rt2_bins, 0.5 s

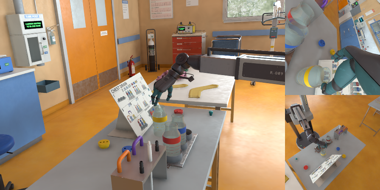R 761 74 957, 33 -10 -94, 30 95 0, 76, tips 15 2 122, 24 93 122, 7 93 123, -9 32 78, -18 32 70. Base. Camera 121 1106 1374, 56 -77 -30, -82 -57 -6

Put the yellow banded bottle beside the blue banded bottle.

0 141 121 122 130 128 126 45 128 128 128 128 128 128 128 128 128 128 128 128 128 128 128 128 128 128
